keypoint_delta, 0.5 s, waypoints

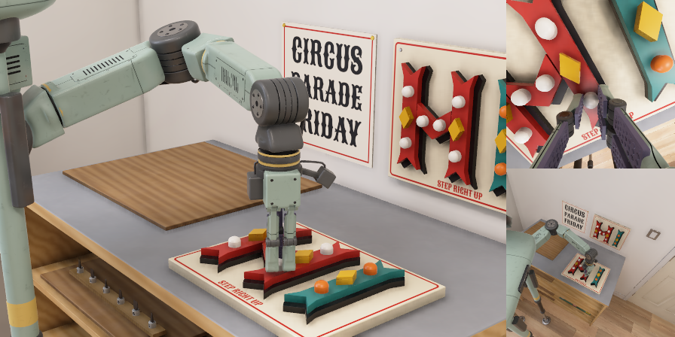R 34 494 1125, 0 100 0, 13 0 -99, 19. Base. Camera 556, 0 30 95, 100 1 0

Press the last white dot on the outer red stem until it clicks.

R500493500499500511502500489 B500500500
